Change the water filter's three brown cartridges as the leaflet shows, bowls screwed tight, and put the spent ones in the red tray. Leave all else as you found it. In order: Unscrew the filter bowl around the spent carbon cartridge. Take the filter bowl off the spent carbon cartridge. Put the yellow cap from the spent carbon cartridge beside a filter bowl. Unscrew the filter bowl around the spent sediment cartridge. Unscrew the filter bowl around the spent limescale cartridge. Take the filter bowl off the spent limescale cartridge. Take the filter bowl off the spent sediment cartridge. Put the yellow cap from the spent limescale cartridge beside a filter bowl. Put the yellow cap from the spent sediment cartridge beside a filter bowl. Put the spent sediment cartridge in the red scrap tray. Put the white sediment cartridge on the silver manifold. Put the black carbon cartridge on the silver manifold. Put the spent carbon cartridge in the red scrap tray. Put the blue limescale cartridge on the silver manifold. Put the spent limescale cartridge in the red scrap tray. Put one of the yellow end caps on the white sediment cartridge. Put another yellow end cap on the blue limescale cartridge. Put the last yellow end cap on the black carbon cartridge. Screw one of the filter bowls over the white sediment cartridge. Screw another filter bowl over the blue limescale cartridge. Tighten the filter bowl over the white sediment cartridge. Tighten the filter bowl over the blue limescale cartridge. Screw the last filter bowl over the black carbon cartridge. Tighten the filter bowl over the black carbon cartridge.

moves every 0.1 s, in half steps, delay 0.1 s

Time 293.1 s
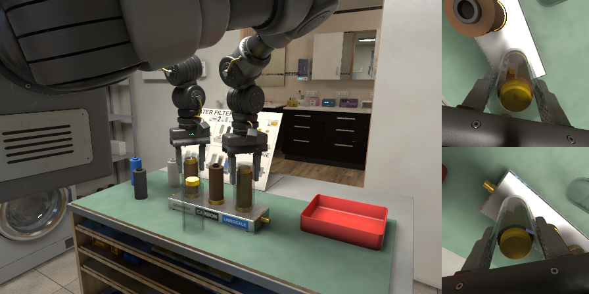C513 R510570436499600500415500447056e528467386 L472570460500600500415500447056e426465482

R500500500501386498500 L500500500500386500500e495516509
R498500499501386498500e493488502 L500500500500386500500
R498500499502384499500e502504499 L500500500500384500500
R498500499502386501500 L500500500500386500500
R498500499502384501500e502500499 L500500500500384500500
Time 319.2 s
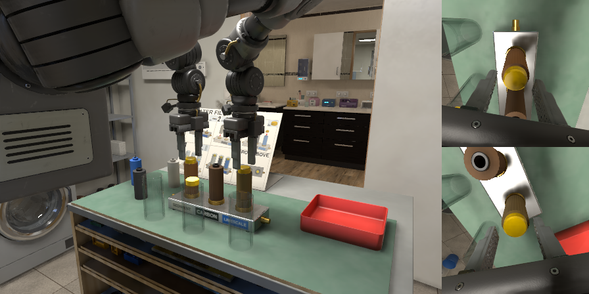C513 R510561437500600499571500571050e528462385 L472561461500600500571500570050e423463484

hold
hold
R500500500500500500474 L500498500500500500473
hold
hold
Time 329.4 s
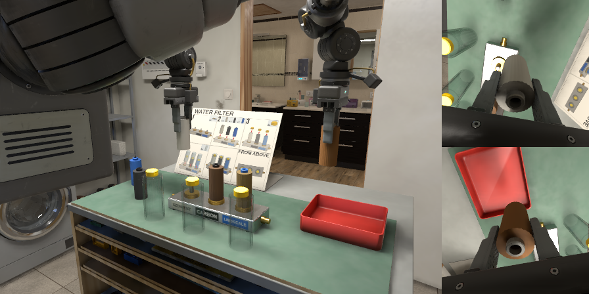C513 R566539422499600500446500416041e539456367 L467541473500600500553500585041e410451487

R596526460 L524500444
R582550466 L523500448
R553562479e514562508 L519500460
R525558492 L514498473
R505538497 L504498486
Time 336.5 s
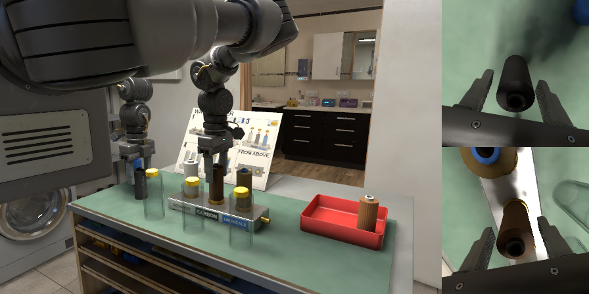C513 R491572448500600500446500416049e517477398 L428584479500600500554500584056e384480504

hold
hold
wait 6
R501498498
hold
hold
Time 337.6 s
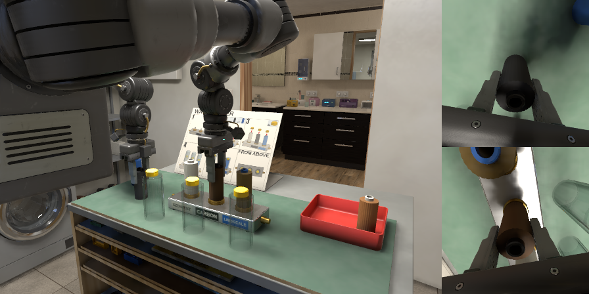C513 R491572448500600500446500416041e517477398 L428584480500600500554500584041e384480504

hold
R500476500 L499478498
R500450500 L499454498
R498418499 L500424500
R501396498 L498406499e482430491
R510386494e495408474 L501396498e478422488
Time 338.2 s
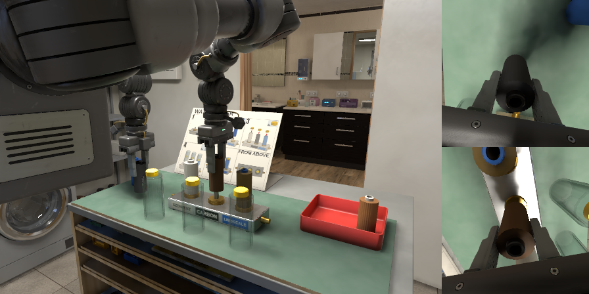C513 R491560448500600500446500416041e517467396 L428573480500600500554500584041e381470504

R526392488e497406466 L501396498e478426483
R557422480e516432457 L507398496e482430481
R587454472e537464450 L521404491e496434478
R607480467e547486449 L545424479e530444475
R614494463e549494449 L572444466
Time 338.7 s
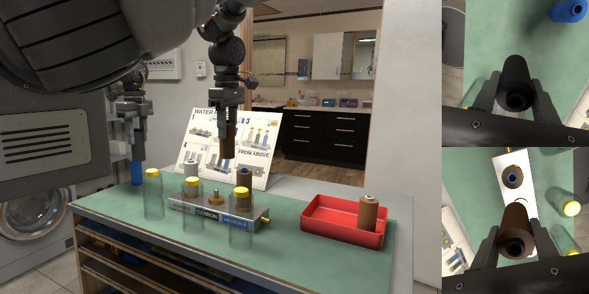C513 R505539444500600500446500416041e523452385 L430547478500600500554500584041e380453498

R614500463e544498452 L586470457
R614500463e539500455 L591488454
R609500466 L591500454
R609498466 L591500454
R607500465 L591500454
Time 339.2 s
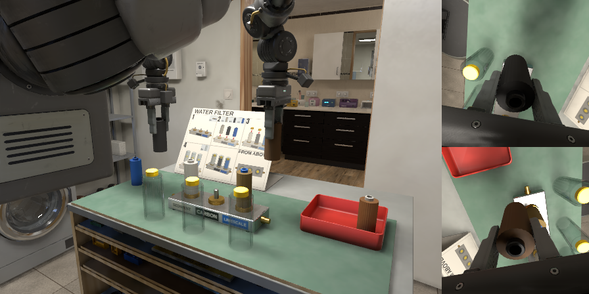C513 R534539434500600500446500416041e533452373 L453542467499600500554501584041e404450490

R610500462 L593500455
R610502462 L593500455501500498500e582502450
R609504464 L591498454e579502445
R598524469 L589498454e577506440
R584548473 L587500455e573510439
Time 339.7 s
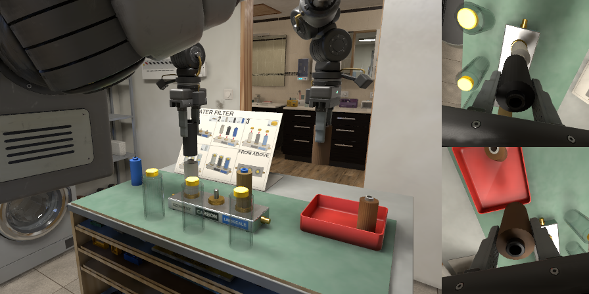C513 R563540425499600500446500416041e538457369 L477541455499600500554500584041e426451476

R555562482e517556505 L572500466e558508446
R527560493e516552502 L554500476
R504538499e510534503 L528500487
R498510501
hold
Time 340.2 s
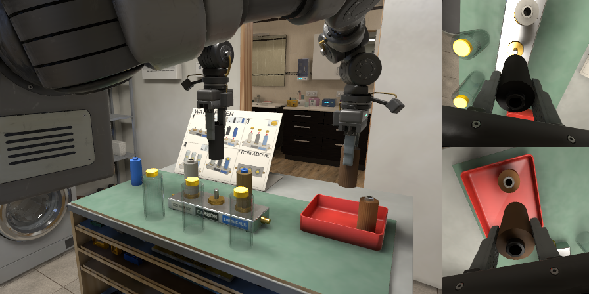C513 R573553422500600500446500416041e541467370 L492542448500600500554500584041e435452467

hold
hold
hold
L501498498
R500500500
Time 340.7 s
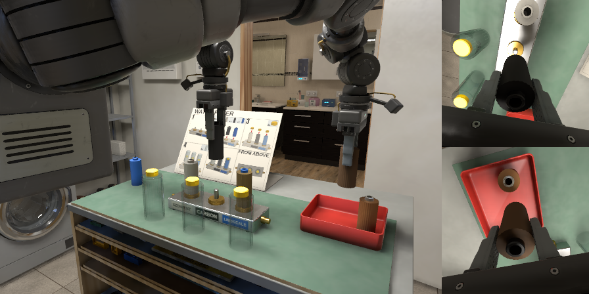C513 R573553422500600500446500416041e541467370 L492542448500600500554500584041e435452467

hold
hold
hold
hold
R500516500 L500524500
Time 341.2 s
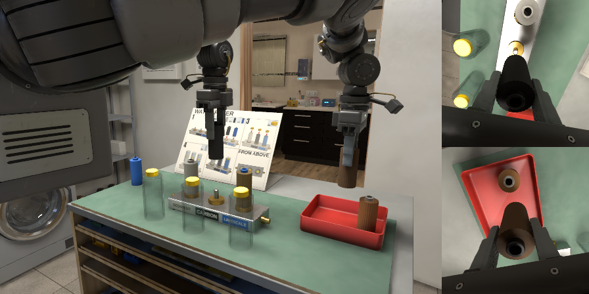C513 R573553422500600500446500416041e541467370 L491542448500600500554500584041e435452467

R498536499 L500550500
R498560499 L499580502
R502576501e509560505 L501594502
R502588501 L500588500
R501586498 L501566498
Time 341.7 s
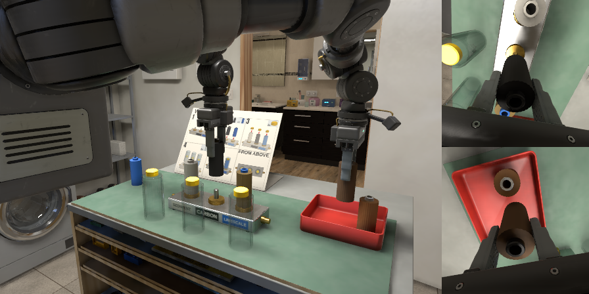C513 R573567422500600500446500416041e542479371 L491559449500600500554500584041e439466469

R498570499 L499546498
R498552499 L496536499
R498536499 L498534499
R500526500 L499532502
R500514500 L500518500e505508495
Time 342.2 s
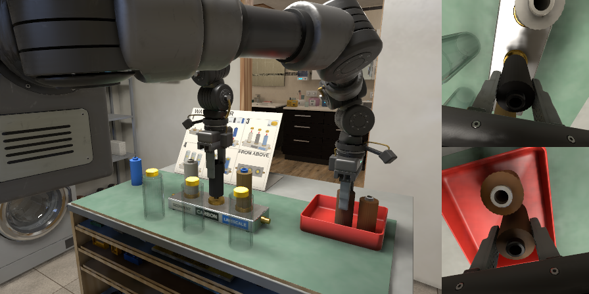C513 R573582422500600500446500416041e542489373 L491571448500600500554500584041e441474469

hold
R498500499
hold
R500502500500500500519 L500504500500500500519
hold
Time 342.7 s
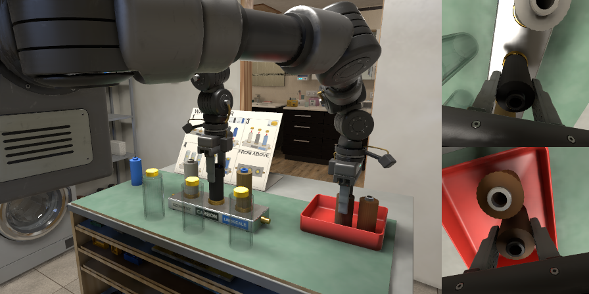C513 R573583422500600500446500416041e542489373 L491572448500600500554500584041e441473469

hold
hold
hold
hold
R498494499 L498494499
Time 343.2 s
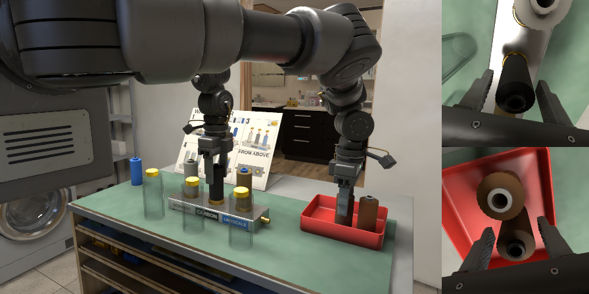C513 R573583422500600500446500416060e542489373 L492573448500600500554500584060e441473469

R500482500 L500472500
R500466500 L499444502
R500444500 L495420505
R498426499 L485412510
R494416500 L458436532e454448531
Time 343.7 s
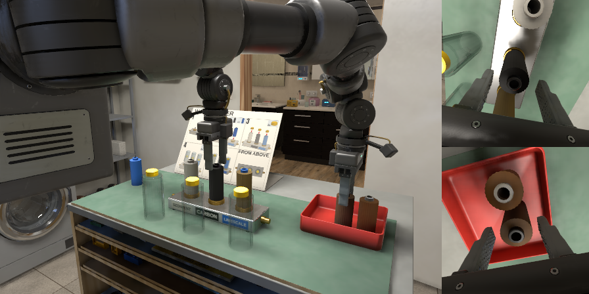C513 R573573422500600501446501416060e543482371 L490558449500600500554499584060e437463470

R484416504 L433468556e436466553
R468424510 L416492572e422482566
R451434513 L410498577e416488566
R436452516 L411500575e415494562
R427468515 L412498573e412494555
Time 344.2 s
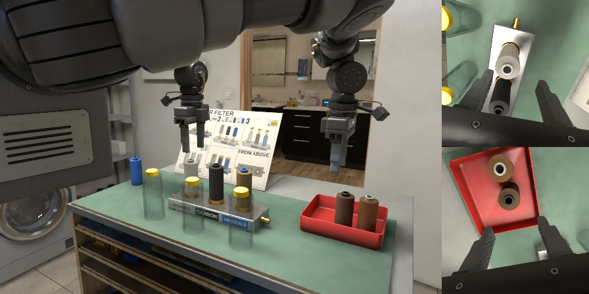C513 R563554424500600500446501416060e543468368 L470554467501600500554499584060e417458486

R421484516e491476504 L412500573e410494550
R419494517e489478509 L413500574e407496543
R416500519e488488513 L411500575e406498539
R416500520e487496517 L410500577e404500534
R418500521e486498521 L411500575e405502528
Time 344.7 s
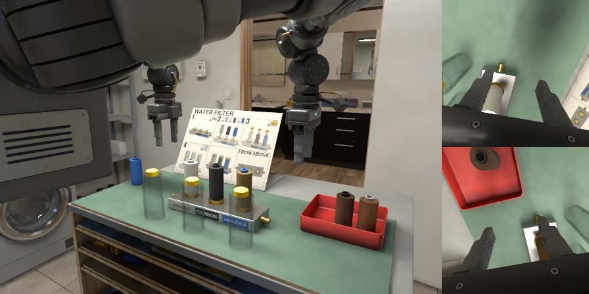C513 R542552429501600500446501416060e540464370 L447554487501600500554500584060e392457497

R416500519 L411500575e405504522
R416498519 L412500573e406504516
R416500519e473484530 L412502573e407520514
R418500519e468480533 L416508572e413532514
R422500518e470490533 L422520566
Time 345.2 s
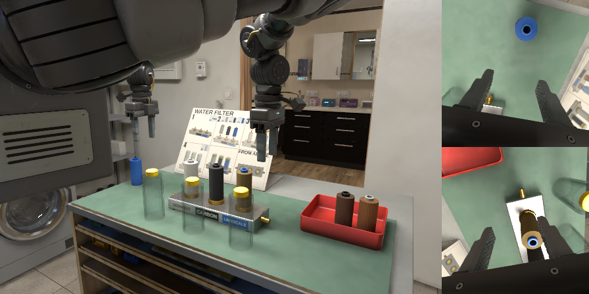C513 R520552434501600500446501416060e534462377 L424554506501600500554500584060e367461502

R436500516499500502500e478498527 L446538545
R456500509 L475548522
R481500503 L494534507
L500512500
R501500498
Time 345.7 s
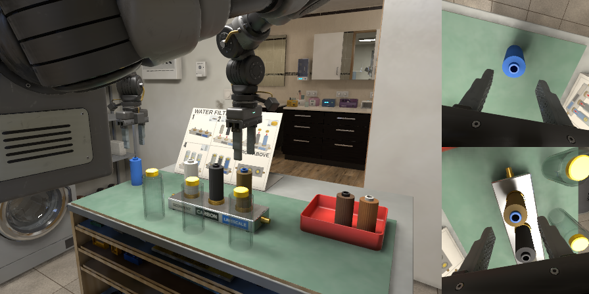C513 R511552436500600500446500416060e530461382 L416562513500600500554500584060e361467503

hold
hold
hold
hold
R500500500
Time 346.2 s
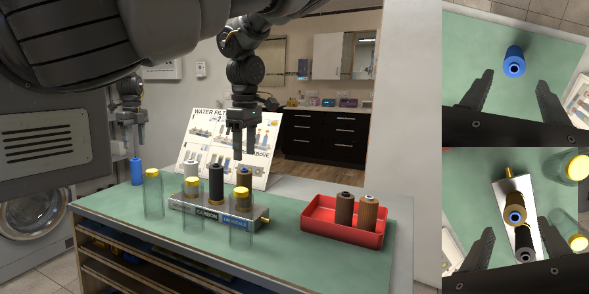C513 R510552436500600500446500416060e530461382 L416562512500600500554500584060e361467503

hold
hold
hold
R500518500 L498522499e501524504
R502542501 L499548498e502546509
R502570501 L499576498
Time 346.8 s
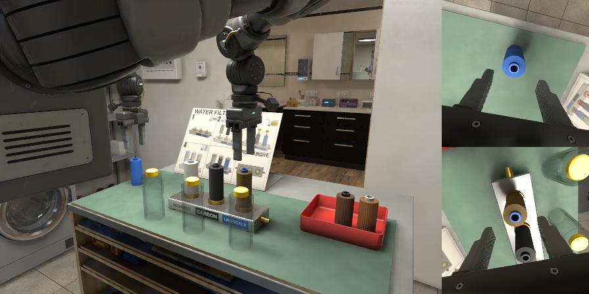C513 R510555436500600500446500416060e531464383 L416565512500600500554500584060e361471504

R501580502 L500588500
R500572500 L500580500
R500550500 L500558500
R499526498 L500528500
L499508498
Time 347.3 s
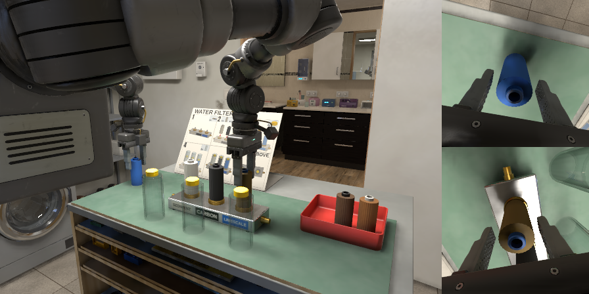C513 R510571437500600500446500416060e531475385 L416584512500600500554500584060e364482506

hold
R500498500500500500470 L501500498500500500470
hold
R502500501
hold
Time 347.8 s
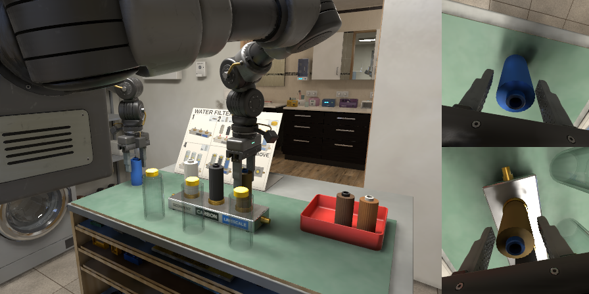C513 R510572436500600500446500416049e531475385 L416584512500600500554500584049e364482506

R501500498
hold
hold
hold
R500494500 L500474500
R500484500 L500444500
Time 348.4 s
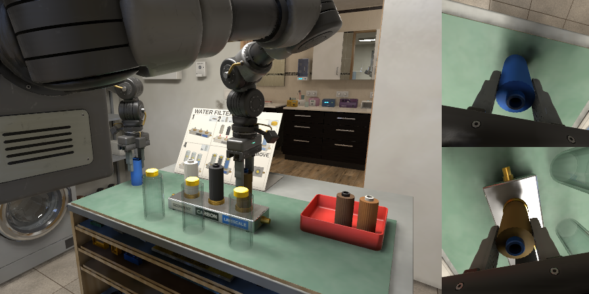C513 R510572436500600500446500416041e531475385 L416584512500600500554500584041e364481506

R498474499 L500412500e483446493
R501466498 L499394498e484434489
R501456498 L499384498
R502448499 L503384497
R506446500 L518392486
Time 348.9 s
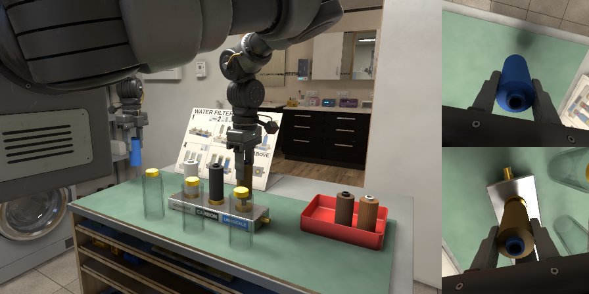C513 R510563436500600500446500416041e531469383 L416559512501600501554499584041e359466503

R515450498e499460487 L538406469e530434481
R526458495 L562436448e557436482
R538466492 L582466435e576456486
R548478492 L590490429e588478489
R554488494 L590498429e591488487
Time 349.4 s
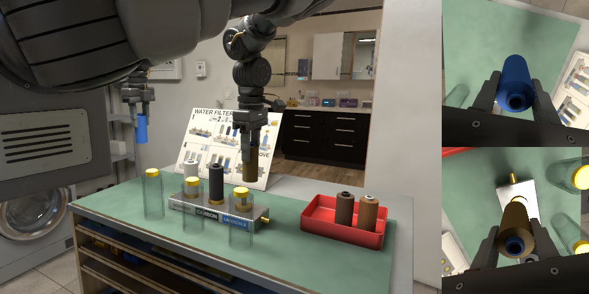C513 R516552435500600500446500416041e533461379 L430542501500600501554500584041e374454499

R555494494 L590500429e592492484
R552498493 L588500429e593494478
R552500491 L590498427e597496473
R555498490 L591498425e596500468
R556500491 L588500427e593502463
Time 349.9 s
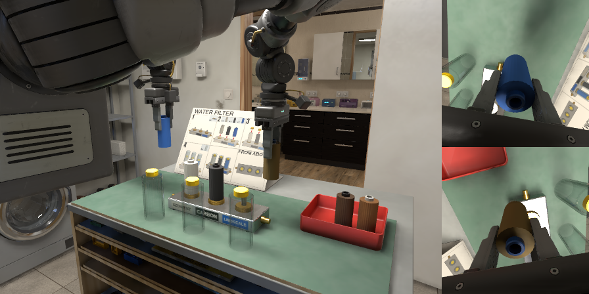C513 R531551434500600500446500416041e536461375 L453542482500600500554500584041e400452493

R554500492 L588500429e591500456
R554500492501500498500 L588498429e590502450
R552498493 L588500429e588502443
R552498491 L590500427
R554498492 L590498427
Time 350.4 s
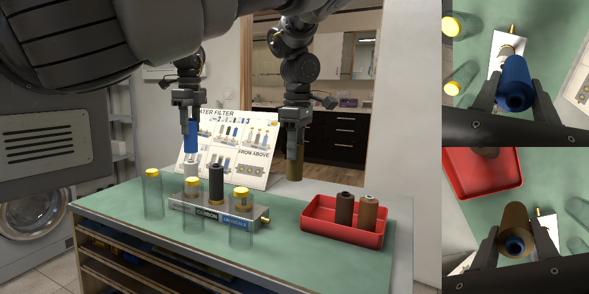C513 R545551432500600500446500416041e538462373 L477542463500600500554500584041e424453479

R554500492 L588498427
R552498491 L588500427
R545498494 L590500427
R539500494 L586498430
R526504497 L572498441e555512413
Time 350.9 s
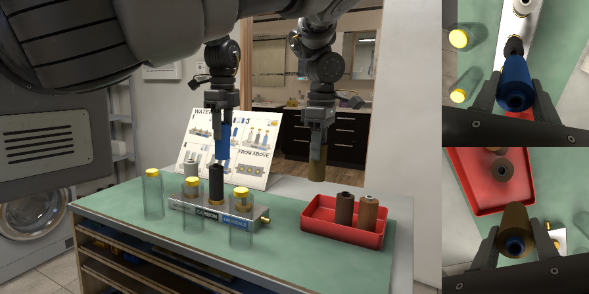C513 R558551430500600500446500416041e538464373 L501542444499600500554500584041e445457456

R513508497 L554500455e540508428
R504506499 L529500477
hold
L499498502
hold
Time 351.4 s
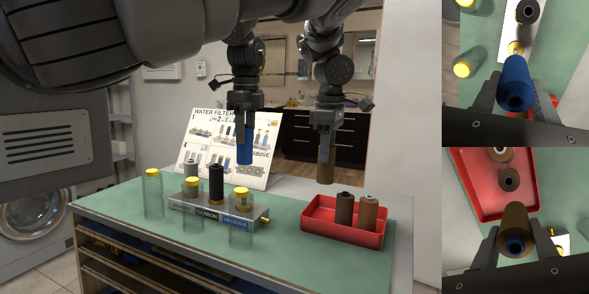C513 R561553429500600500446500416041e538465373 L510542436500600500554500584041e450458447

hold
hold
hold
R499498498
hold
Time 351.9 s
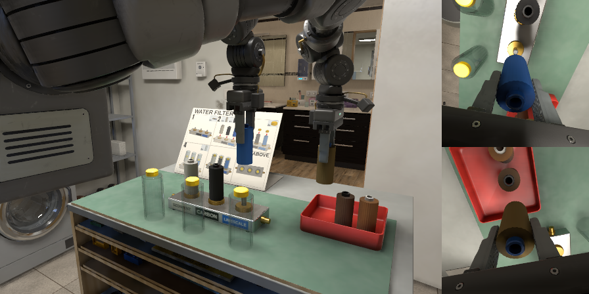C513 R561553429500600500446500416041e538465373 L511542436500600500554500584041e450458447

hold
hold
R499516502 L500524500
R499536502 L500550500
R499560502 L500580500
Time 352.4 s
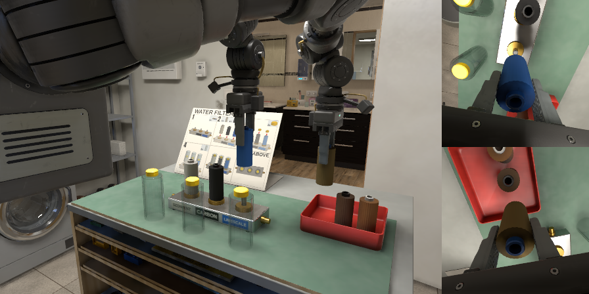C513 R561556429500600500446500416041e539467374 L510547436500600500554500584041e451461447

R499578502 L499594502
R500588500e509568506 L498588499
R500584500e507566506 L500564500
R499570498e500550508 L498548499
R498552499e496538507 L499538498
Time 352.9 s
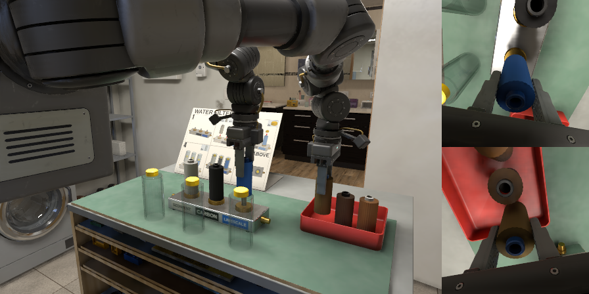C513 R561577429500600500446500416041e540482376 L511566436500600500554500584041e454475449

R498538499e499528504 L498532499
R498528499 L498530499
R500512500 L500516500
hold
hold
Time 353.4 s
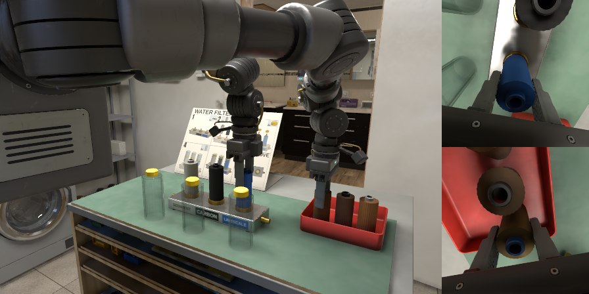C513 R561583429500600500446500416041e539487377 L510572436500600500554500584041e454479449

R500500500500500500519 L500504500500500500519
hold
hold
L500502500
R500500500
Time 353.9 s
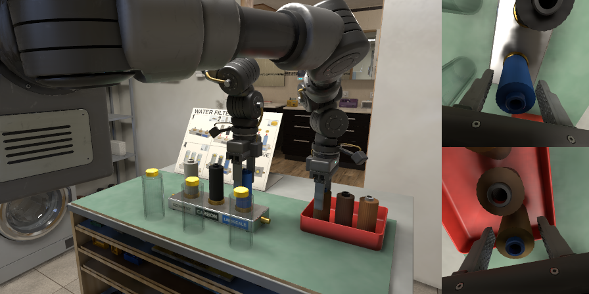C513 R561583429500600500446500416060e540487377 L510573436500600500554500584060e454479449

hold
R498486499500500500490 L498484499500500500490
R500460500 L500460500
R500428500 L498432501
R495402496 L489410501e483432508
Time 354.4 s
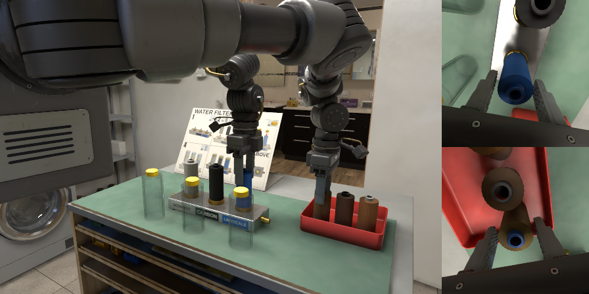C513 R561575429500600500446500416050e540481375 L510565436500600500554500584050e453474449

R479392492 L466416501e469430529
R459398485 L432444506e455446560
R435420474 L403474513e442466584
R412450466 L390492515e434476588
R397476459 L386500514
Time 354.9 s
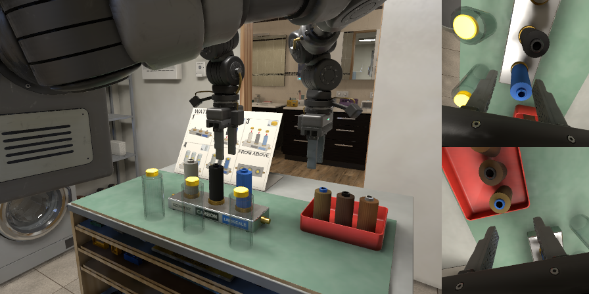C513 R549553424501600501446501416050e543465365 L492552438501600501554499584050e441461465

R392492456e511484468 L385502512
R392498454e506484479 L385500512
R392500456e496474491 L384500514
R390502455e491476502 L384502516
R388504455e489484509 L384502514
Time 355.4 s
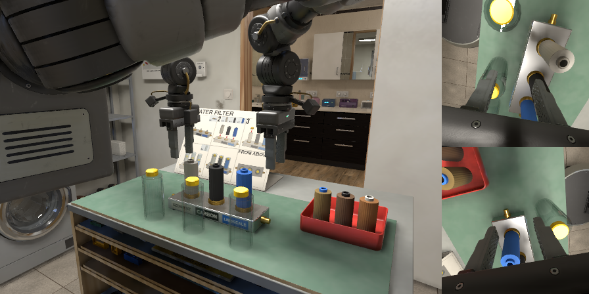C513 R521552412501600501446501416050e544459360 L463552442501600501554499584050e423459482

R405506461 L402508510
R433516471 L432518506
R463520484499500504500 L462520504
R487514494
hold
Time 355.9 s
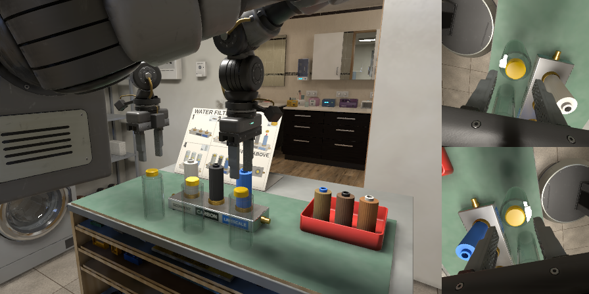C513 R506555406500600501446500416050e542460364 L447555444500600500554500584050e415461489

hold
hold
L498500499
hold
R499502502 L499502502
